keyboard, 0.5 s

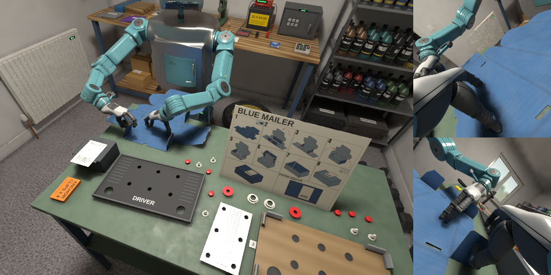R -294 670 710, 42 88 -24, 75 -48 -45, 29, tips 16 16 107, 16 78 107, 6 43 74. L -178 705 752, 0 100 6, 90 2 -43, 95, tips 16 8 124, 21 -100 126, 6 -103 124. Base. Camera 1540, 4 70 71, 100 -6 0

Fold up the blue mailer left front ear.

R> d36 f40 s12 i9 j15 z2 L> thumb 0 2 -1 index 0 -1 -1
